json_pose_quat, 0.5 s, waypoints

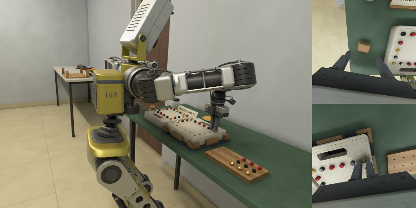R 429 -109 62, 0 0 -100, 19 -98 0, 12. L 303 436 109, 0 0 -100, 0 -100 0, 76. Base. Camera -187 -879 429, 35 90 -27, 93 -35 5
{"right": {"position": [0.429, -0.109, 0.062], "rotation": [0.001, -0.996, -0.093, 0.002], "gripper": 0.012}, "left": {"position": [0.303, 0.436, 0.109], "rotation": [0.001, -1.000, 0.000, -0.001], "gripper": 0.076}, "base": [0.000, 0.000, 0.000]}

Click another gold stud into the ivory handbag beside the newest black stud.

{"right": {"position": [0.429, -0.109, 0.061], "rotation": [0.002, -0.996, -0.094, -0.001], "gripper": 0.027}, "left": {"position": [0.302, 0.436, 0.109], "rotation": [0.000, -1.000, 0.001, -0.001]}}
